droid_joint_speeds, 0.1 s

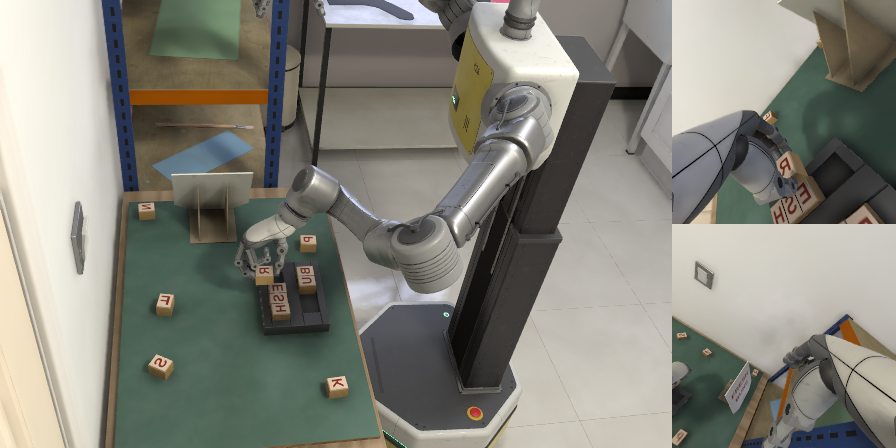R joints 113 45 -58 92 -96 103 -109, 536 2 567, 0 0 -100, 100 0 0, 104, tips 9 -10 133, 25 112 135, 7 113 135, -11 113 131. L joints 59 65 -87 125 30 -73 83, 582 266 96, -7 20 -98, -100 3 8, 33, tips 14 -26 134, 25 -75 135, 7 -75 135, -11 -45 61. Torso joints 823. Base. Camera 665 1360 1223, -15 -73 -66, -99 11 10

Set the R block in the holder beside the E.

[0.00, 0.00, 0.00, 0.00, 0.00, 0.00, 0.00, 0.00, 0.000, 0.000, 0.000, 0.000, 0.000, 0.000, 0.000, 0.000, 0.000, 0.000, 0.000, 0.000, -0.03, -0.12, 0.02, 0.14, 0.05, -0.33, 0.28, 0.82, 0.000, 0.000, 0.000, 0.000, 0.000, 0.000, 0.000, 0.000, 0.000, -0.010, -0.015, -0.009, 0.000, 0.000, 0.000, 0.00]
